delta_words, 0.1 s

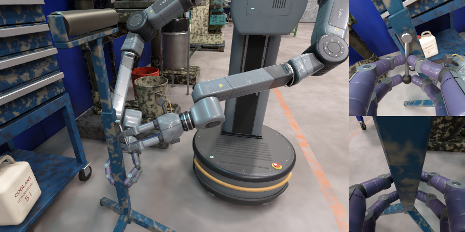R -206 586 579, -8 56 -82, -100 0 9, 30, tips 22 -24 176, 22 25 175, -22 25 175, -22 -24 175. L -150 376 547, -95 31 -5, 9 43 90, 1, tips 22 9 175, 22 -11 175, -22 -17 175, -22 18 176. Camera 1005, -1 47 88, 100 1 0

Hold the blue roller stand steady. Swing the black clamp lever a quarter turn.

R away 1 tipaway 0 close 15t500517494i500478492m500478492r500521492 L left 1 up 5 near 9 tipnear 9 tipleft 1 close 1t500485493i500520491m500519492r500477490
